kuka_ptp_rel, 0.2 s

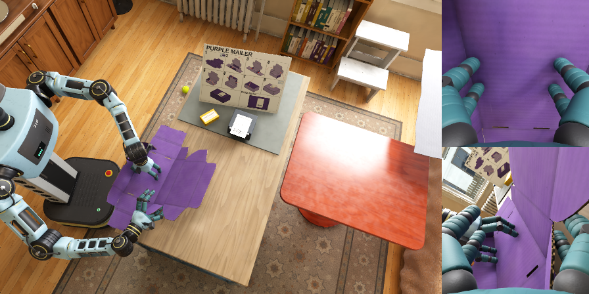R joints 38 37 -24 74 -63 62 -111, 599 -173 875, 39 91 -17, 52 -37 -77, 89, tips 18 -49 131, 19 56 131, -19 57 130, -19 -49 131. L joints 93 2 -100 60 -83 83 44, 519 -25 802, 3 -1 -100, 97 -24 3, 86, tips 19 53 131, 19 -50 131, -19 -50 131, -19 53 131. Torso joints 543. Base. Camera 843 -471 2094, 0 43 -90, 99 10 5

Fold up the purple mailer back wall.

R: PTP_REL {A1 -3.48, A2 2.19, A3 1.04, A4 6.89, A5 -2.97, A6 -0.96, A7 -10.45}
R: GRIP(73.8)
R: SET_thumb({thumb_x 0.0, thumb_y 1.6, thumb_z 0.0})
R: SET_ring({ring_x 0.0, ring_y 1.4, ring_z 0.0})
L: GRIP(71.2)
L: SET_thumb({thumb_x -0.3, thumb_y -1.1, thumb_z 0.0})
L: SET_ring({ring_x 0.0, ring_y -1.1, ring_z 0.5})
